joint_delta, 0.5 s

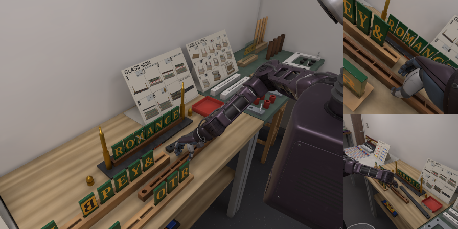R joints 70 53 -116 108 13 -41 103, 468 -164 39, 1 19 -98, 100 2 2, 40, tips 13 13 104, 17 65 105, 4 66 105, -11 66 102, -23 68 92. Torso joints 797. Base. Camera 85 403 729, 50 -65 -58, -80 -61 -1

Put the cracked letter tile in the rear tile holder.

R507503499507510497493506t500495501i501507501m500503500r500495498l500498500 B500500500
